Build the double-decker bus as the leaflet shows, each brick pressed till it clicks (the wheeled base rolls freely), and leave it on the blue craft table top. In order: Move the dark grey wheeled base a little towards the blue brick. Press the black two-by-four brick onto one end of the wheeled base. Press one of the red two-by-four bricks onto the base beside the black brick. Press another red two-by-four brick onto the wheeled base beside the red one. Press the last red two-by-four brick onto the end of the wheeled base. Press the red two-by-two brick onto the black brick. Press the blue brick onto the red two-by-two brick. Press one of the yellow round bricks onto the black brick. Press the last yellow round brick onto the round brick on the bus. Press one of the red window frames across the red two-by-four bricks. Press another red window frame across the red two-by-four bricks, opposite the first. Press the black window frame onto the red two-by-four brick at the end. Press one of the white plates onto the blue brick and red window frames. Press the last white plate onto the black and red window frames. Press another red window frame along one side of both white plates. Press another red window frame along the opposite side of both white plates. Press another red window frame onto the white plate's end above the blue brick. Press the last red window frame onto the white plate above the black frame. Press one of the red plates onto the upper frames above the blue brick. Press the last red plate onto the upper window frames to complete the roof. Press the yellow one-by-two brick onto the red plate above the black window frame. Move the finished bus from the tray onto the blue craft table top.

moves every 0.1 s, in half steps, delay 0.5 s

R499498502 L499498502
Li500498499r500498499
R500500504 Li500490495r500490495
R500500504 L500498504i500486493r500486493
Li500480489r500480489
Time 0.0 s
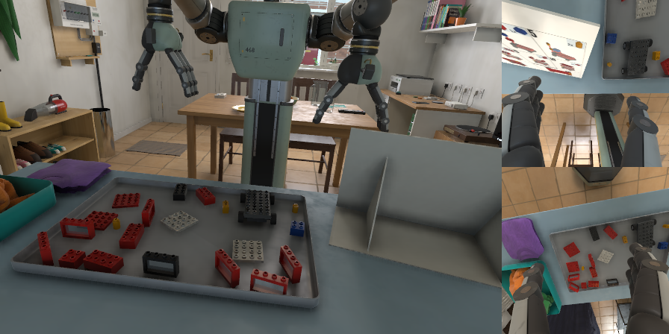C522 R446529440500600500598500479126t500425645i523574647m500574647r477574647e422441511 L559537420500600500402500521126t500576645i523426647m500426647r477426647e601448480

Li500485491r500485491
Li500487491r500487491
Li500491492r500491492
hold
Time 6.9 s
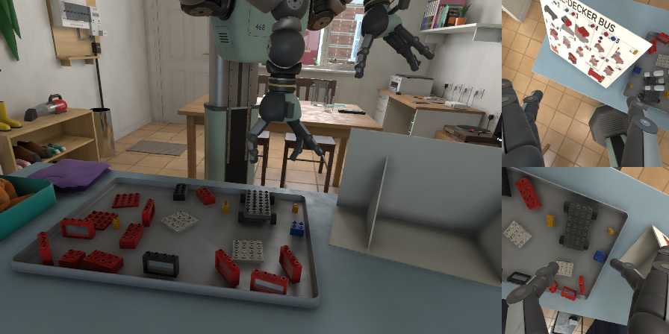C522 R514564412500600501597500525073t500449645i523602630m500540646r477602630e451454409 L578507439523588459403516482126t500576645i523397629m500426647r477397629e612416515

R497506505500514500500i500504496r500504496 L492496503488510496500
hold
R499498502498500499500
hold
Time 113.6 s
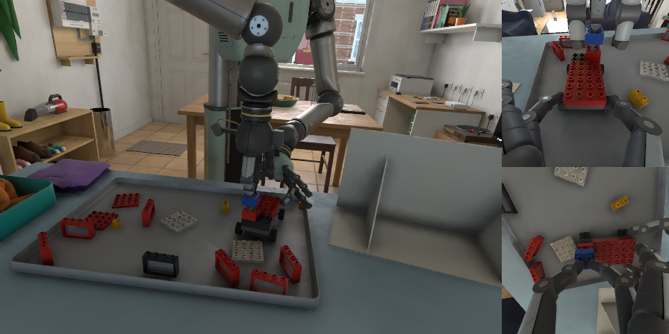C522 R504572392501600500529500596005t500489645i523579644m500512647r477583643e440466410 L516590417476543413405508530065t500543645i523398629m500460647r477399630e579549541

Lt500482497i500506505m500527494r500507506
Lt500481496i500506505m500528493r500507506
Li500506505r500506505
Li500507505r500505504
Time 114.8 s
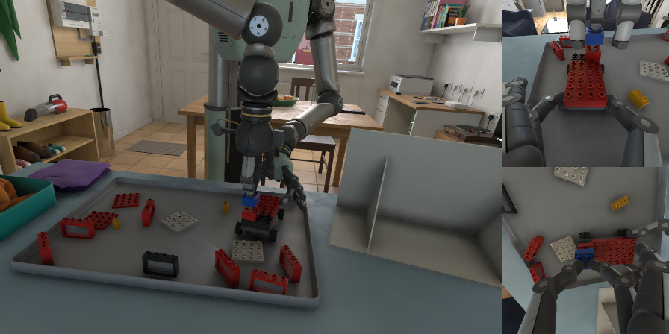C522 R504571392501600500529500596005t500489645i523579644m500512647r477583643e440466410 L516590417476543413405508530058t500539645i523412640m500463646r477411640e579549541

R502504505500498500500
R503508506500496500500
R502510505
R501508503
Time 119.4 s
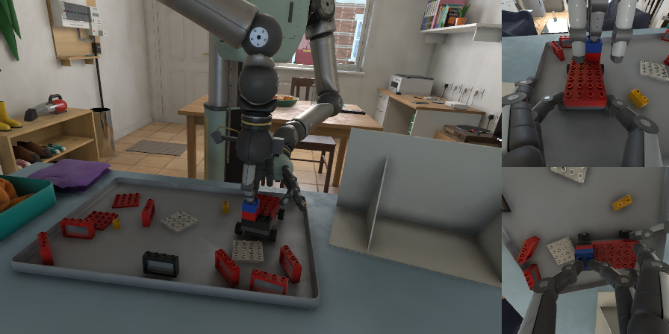C522 R504576393501600500527500596005t500489645i523578645m500512647r477578645e442468409 L516590417476543413405508530061t500540645i523421645m500461647r477411640e579549541

Lt500512500i500484491m500490500
Lt500508500i500487491r500490492
Li500490492
Li500493494
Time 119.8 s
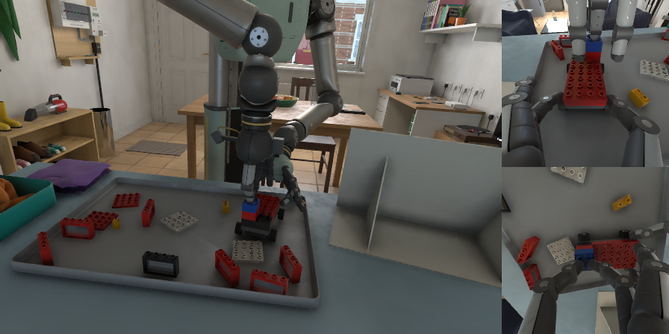C522 R504576393501600500527499596005t500489645i523578645m500512647r477578645e442468409 L516591417476543413405508530067t500542645i523420644m500458646r477410640e579549541

Li500495496r500493494
hold
Li500499499r500496496
Lr500498498
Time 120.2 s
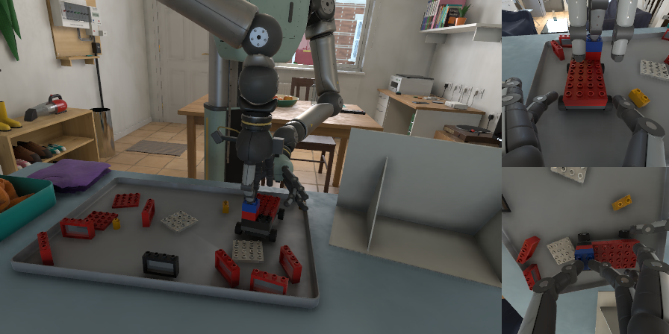C522 R504576393501600500527499596005t500489645i523578645m500512647r477578645e441468409 L516591417476543413405508530087t500553645i523401632m500449647r477403634e579549541

hold
L500496504
L501492516e511498506
Rt500513494m500479490 L497488532e514500516
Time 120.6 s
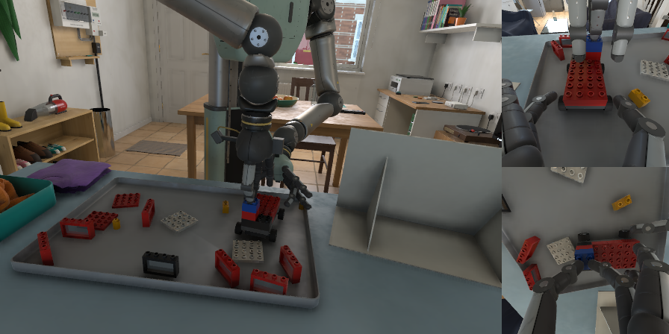C522 R504576393501600500527499596005t500489645i523578645m500512647r477578645e441468409 L516591417476543413405508530087t500554645i523398629m500448646r477398630e579549541

Rt500507496i500507496m500486493r500507496 L486482552e510502532
R503498504t500497499i500516491m500499498r500517491 L473478567e503506542
R505490507t500491500i500518489m500507499r500517490 L454476575e488508544
R511480513t500498500i500514491m500501500r500513491 L437478577e472512540
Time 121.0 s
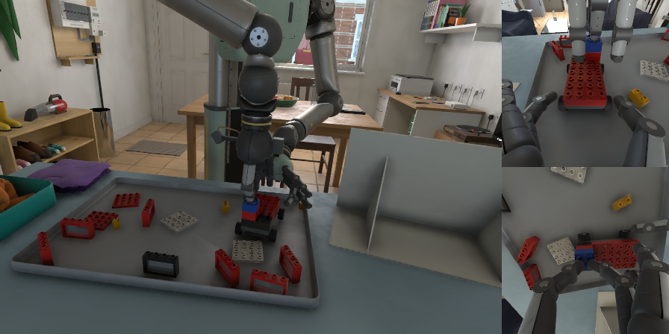C522 R504576392501600500527499596005t500489645i523578645m500512647r477578645e441468409 L516590418476543413405508530087t500554645i523398629m500448646r477398629e580549542

R524476524500498500500t500496501i500511492m500504501r500510492 L423480573
R537480537499496497500t500495500i500508494m500505500r500509493 L417484567500502500500
R552492552500494496500t500494500m500506500 L420488557
R564506563501492494500r500502498 L424490550e447508515
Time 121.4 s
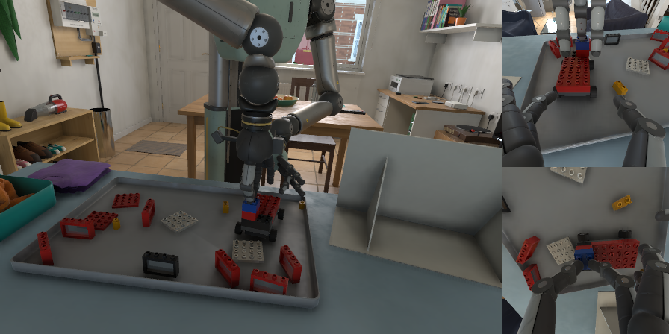C522 R505575393500600500527499596008t500486644i523591638m500512646r477592638e442467409 L510586431476543413405508530088t500554645i523398629m500448646r477398629e580550550

R568520568501490494500 L439494538e458504507
R568528568501490494500 L460496524
R567530567501490494500 L482496513
R566530564499490493500e556524500
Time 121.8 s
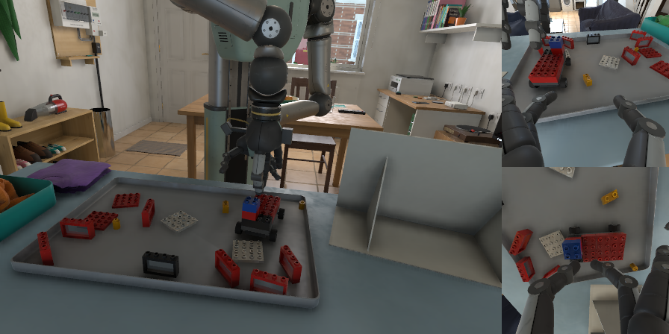C522 R512572400502600500525499597019t500481645i523602630m500518646r477603629e445467409 L493583445475544413405508531088t500554645i523398629m500448646r477398629e569553557

R558530558499490493500e551520502
R548528550501492494500
R535522537501492494500 L499500502
R521516525501494494500
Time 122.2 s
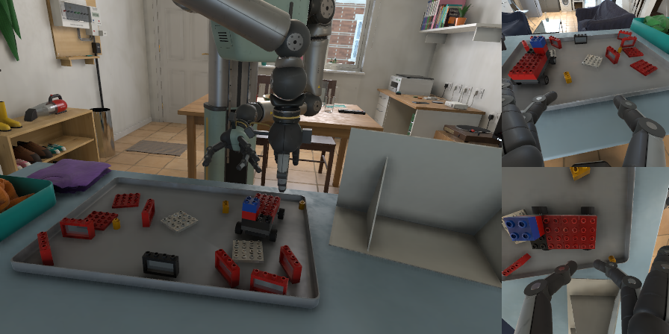C522 R527577414507600502518497598024t500478645i523603629m500520647r477602629e457471408 L484582451476543413405508531088t500554645i523398629m500448646r477398629e562554559

R511508510
R504504505
hold
hold
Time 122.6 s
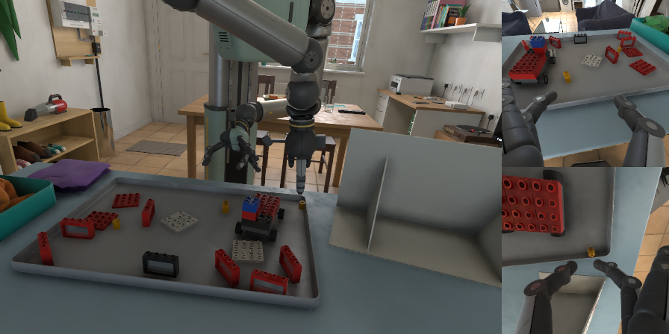C522 R537584425511599503511496599024t500478645i523603629m500520647r477602629e466476409 L484582451475543413405508531088t500554645i523398629m500448646r477398629e562554559

hold
R502512505504498500500
R503528506508498502500
R504540505508498502500
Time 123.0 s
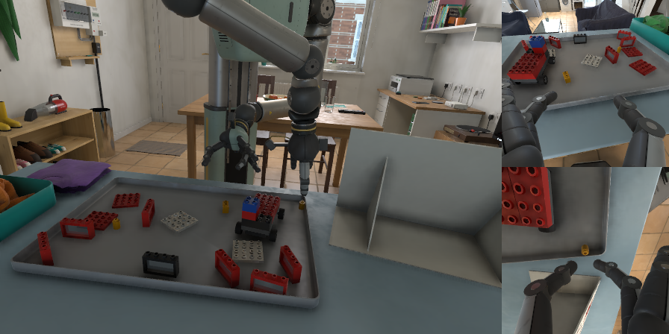C522 R539585426513599503510496599024t500478645i523603629m500520647r477602629e467477409 L483582451475544413405508531088t500554645i523398629m500448646r477398629e562554559

R503542504505500503500
R501538503502500501500
R501528503
R501516503
R501510503t500499500
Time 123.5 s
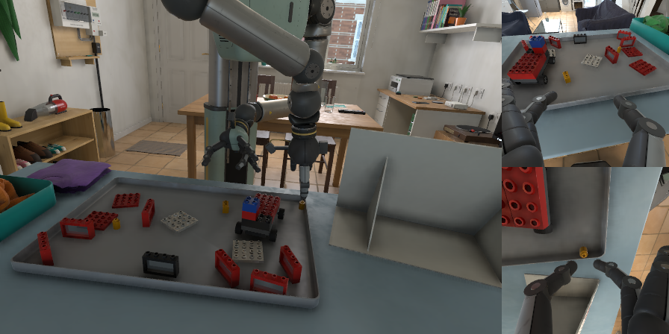C522 R540590427512599508509491599024t500478645i523603629m500520647r477602629e468481409 L483582451475544413405508531088t500554645i523398629m500448646r477398629e562554559

hold
hold
Rt500501501m500498500
Rt500504500m500495500
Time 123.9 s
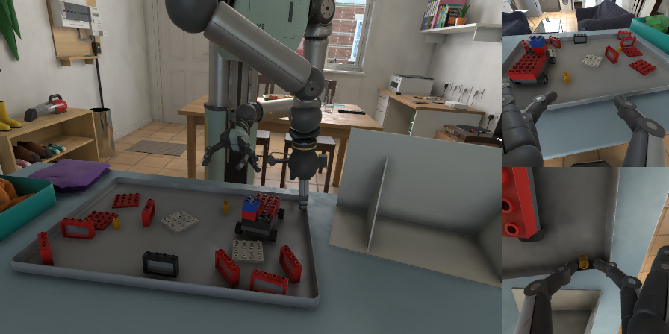C522 R540597427511599509509490599024t500479645i523603629m500520647r477602629e470485410 L483582451475544413405508531088t500554645i523398629m500448646r477398629e562554559

hold
Rt500505500m500495500
Rt500505500m500495500
Rm500495500
Rt500505500m500495500
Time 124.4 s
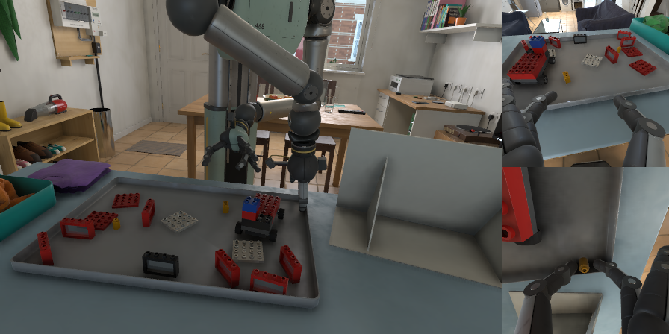C522 R540598427511599508509491599021t500479645i523603629m500519647r477602629e470485410 L483582451475544413405508531088t500554645i523398629m500448646r477398629e562554559

Rt500503499m500494498r500499501
Rt500507497i500497503m500489495r500496504
Rt500511495i500493506m500484492r500494505
Ri500492506r500494505
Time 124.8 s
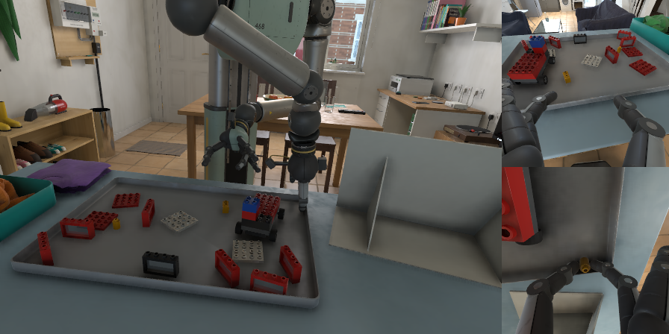C522 R540598427511599508509491599013t500483645i523603629m500514647r477602629e470485410 L483582451475544413405508531088t500554645i523398629m500448646r477398629e562554559

R498490499t500512495i500493506m500485493r500494505
R493480492500502500500t500511496i500494505r500494505
R486468479500510500500t500510497i500493504m500487495r500493505
R476458469500518500500t500506498m500492497
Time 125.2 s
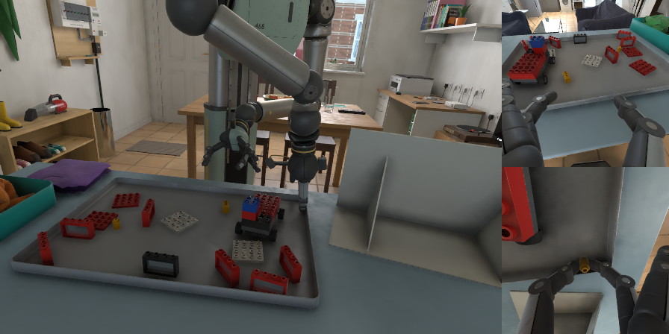C522 R540598427511599508509491599011t500483645i523600631m500512646r477600632e470485410 L483582451475544413405508531088t500554645i523398629m500448646r477398629e562554559

R463452451500526500500i500499501m500493498r500498501e453464491
R453448435500532500500t500505498i500504497r500498501 L502498501
R448452427502536501500i500506496m500492497r500498501 L517500493
R445456424502536501500r500497502 L534502482
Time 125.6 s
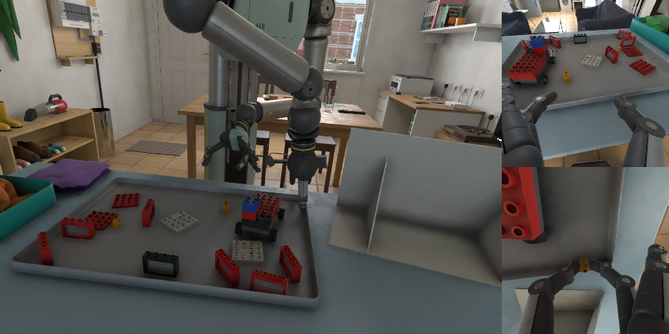C522 R538594424512599508512490599010t500484645i523592638m500512646r477592638e467483410 L484582451475543413405508531088t500554645i523398629m500448646r477398629e562554559

R444464421500536500500 L557504469
R445472424500536500500 L574504458e557492482
R452484432500536500500 L583508449499498502500e560488475
R459496445499536502500 L589510438e559486470
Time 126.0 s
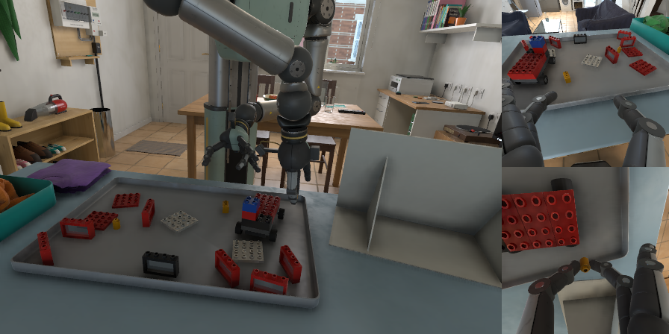C522 R529584411513599506534490594011t500484645i523587641m500513647r477589640e454476408 L485582450475544413405508531088t500554645i523398629m500448646r477398629e563554558

R474508464499528502500 L580516429e545486463
R483512480499520502500 L569520425t500498500m500502500e531488455
R493510492500510500500 L549520429500498500500t500495500m500505500e514492453
R498504499498504499500 L529518441e499494454
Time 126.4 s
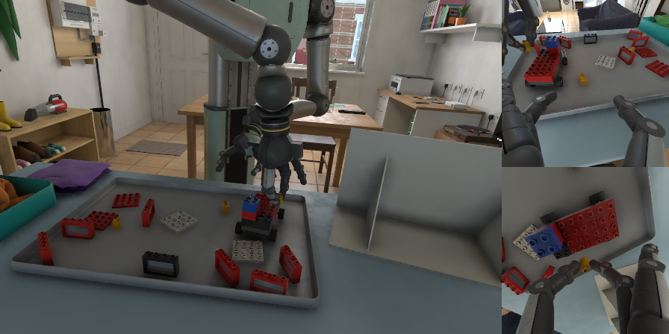C522 R517578394515599502558489581011t500484645i523589640m500513647r477587641e443473409 L499583441476543413405508530088t500554645i523398629m500448646r477398629e574552555

L513512457t500496500m500504500
L502508474
L502504488t500501500
L501500498t500499500i500501501m500507500r500501501
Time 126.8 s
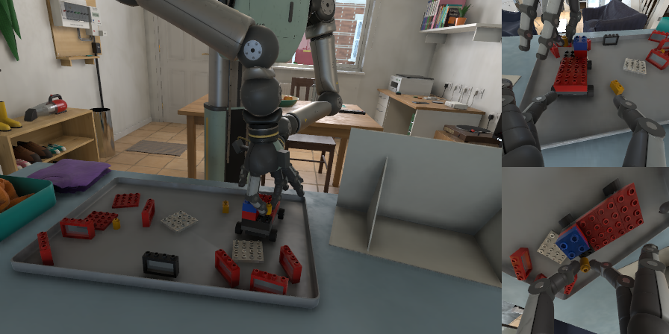C522 R513581388514599500570490571011t500484645i523589640m500513647r477586641e441474410 L515588423477543413405507529083t500551645i523398629m500451646r477398629e581550547

Lt500501500i500499500m500501500r500499500
Lt500497500m500501500
Lt500494500m500502500
Lt500490500m500507500
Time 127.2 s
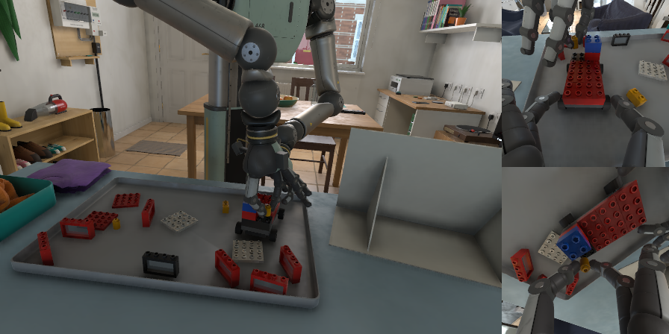C522 R513581388514599499570490570011t500484645i523589640m500513647r477586641e440474410 L516590417477543413405507529078t500549645i523398629m500453646r477398629e580549541

Lt500489500m500510500
Lt500490500i500499499m500505500
Lt500500499
Lt500498499i500501501m500508499r500501501
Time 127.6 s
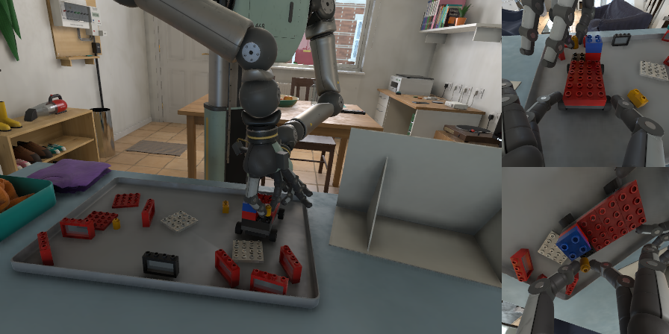C522 R513581388514599499570490570011t500484645i523589640m500513647r477586641e440474410 L516590417477543413405507529074t500548645i523398630m500456646r477398630e579549541

Lt500494499i500504503m500515498r500505504
Lt500491499i500507506m500516497r500508506
Lt500487499i500507505m500517497r500507506
Li500506505m500517497r500506505
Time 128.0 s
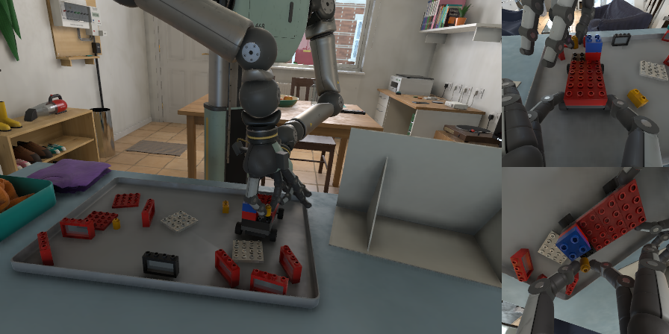C522 R513581388514599499570490570011t500484645i523589640m500513647r477586641e440474410 L516590417477543413405507529061t500540645i523399631m500461647r477398630e579549541

Li500507505r500507504
Li500507504
L501500503i500505503
Li500504502
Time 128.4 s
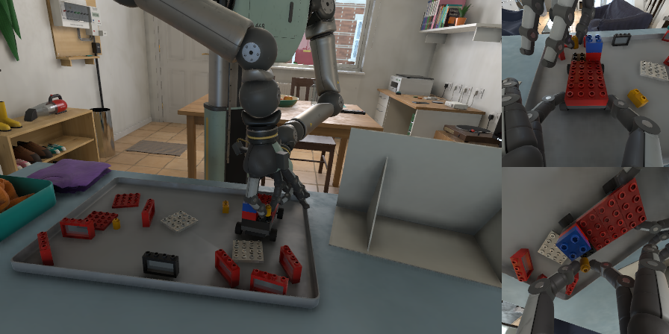C522 R513581388514599499570490570011t500484645i523589640m500513647r477586641e440474410 L516590417477543413405507529059t500540645i523406636m500464646r477405636e579549541

L501502503i500505503
hold
hold
hold
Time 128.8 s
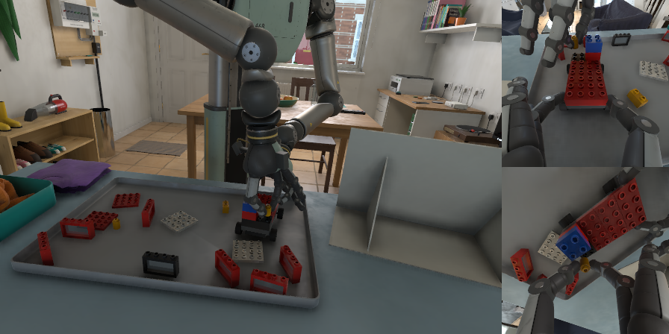C522 R513581388514599499570490570011t500484645i523589640m500513647r477586641e440474410 L516590417477543413405507529058t500540645i523413641m500464646r477415642e579549541

R501504503502500501500
R503510504501500503500
R502512505501500503500
R500510504
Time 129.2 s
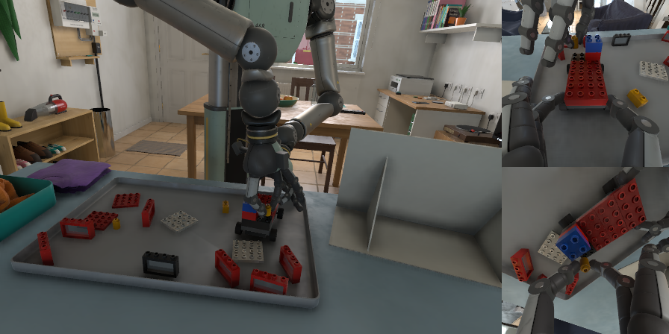C522 R513580388514599499570490570011t500484645i523589640m500513647r477586641e440474410 L515590417477543413405507529058t500540645i523417643m500464646r477416643e579549541

R501506503
R501502503
R498500504
hold
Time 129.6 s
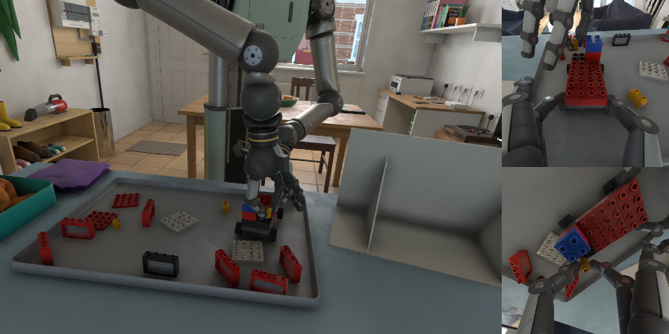C522 R513583388513599500570491570011t500484645i523589640m500513647r477586641e442475410 L516590417477543413405507529058t500540645i523418644m500464646r477416643e579549541

R499498502
R501498498
R503498499
R506498501
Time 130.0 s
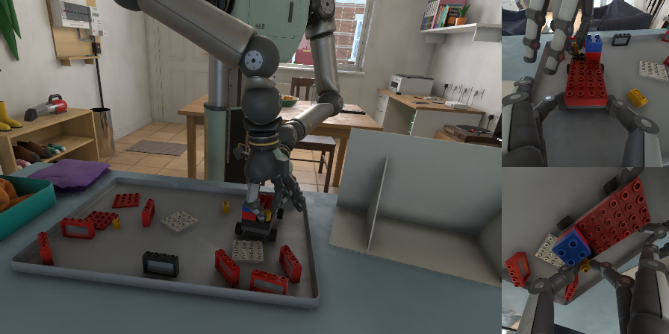C522 R513584388513599500570490570011t500484645i523589640m500513647r477586641e442476410 L515590417477543413405507529058t500540645i523418644m500464646r477416643e579549541

R504500505
R503500508
R498498508
R495500504i500503498r500500499
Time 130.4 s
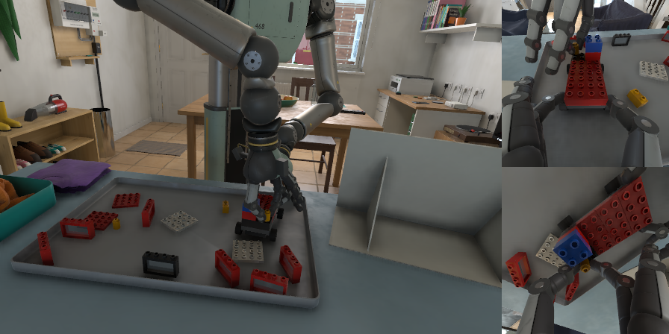C522 R513584388513599500570490570011t500484645i523589640m500513647r477586641e442476410 L515590417477543413405507529058t500540645i523418644m500464646r477416643e579549541

R496502500
R500504500r500499500
R500506500t500506498i500501499m500490496r500497501
R500508500i500499501m500488495r500495503
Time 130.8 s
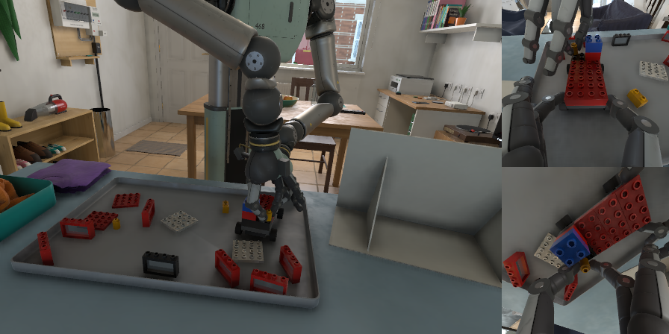C522 R513584389513599500570490570011t500484645i523589640m500513647r477586641e443476410 L516590417477543413405507529058t500540645i523418644m500464646r477416643e579549541

R502506501m500490496
R501508503t500506498i500497502m500488495r500496502
R501510503t500507498m500487495r500497502
R499510502t500509497m500485494r500497501
